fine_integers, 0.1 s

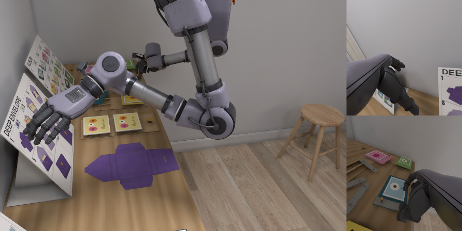R 364 -503 63, 30 4 -95, 32 -95 6, 18, tips 15 23 109, 23 69 110, 5 43 74, -11 40 66, -27 38 59. L 329 401 300, 45 18 -87, -30 -89 -34, 96, tips 15 12 123, 26 -105 124, 5 -106 125, -16 -106 122, -40 -102 103. Base. Camera -97 1023 752, 15 -85 -50, -98 -19 3
36386,-50306,6258,30560,5111,4798,1800,1506,2316,10870,2289,6901,11011,500,4332,7407,-1131,4008,6581,-2708,3775,5935,32940,40085,29994,-27502,5450,-6110,9600,1502,1196,12309,2592,-10542,12444,500,-10619,12530,-1612,-10635,12167,-3972,-10202,10318,0,0,0

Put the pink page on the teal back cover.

36399,-50315,6877,30575,5116,4778,1822,1507,2323,10870,2230,6873,10997,500,4334,7361,-1137,4007,6591,-2735,3769,5944,32939,40092,30001,-27499,5446,-6106,9600,1500,1195,12310,2592,-10540,12445,500,-10616,12531,-1612,-10635,12167,-3972,-10201,10319,6,-17,-6
